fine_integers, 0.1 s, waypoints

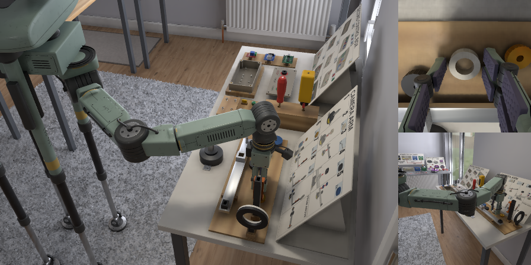R 828 -188 29, 0 0 -100, -17 -99 0, 49. Base. Camera 810 -1052 975, -14 74 -66, 99 14 -5
82809,-18775,2875,-31267,2658,-9,4862,0,0,0

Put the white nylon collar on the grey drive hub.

82809,-18775,2875,-31266,2658,-16,2659,-7,2,-2
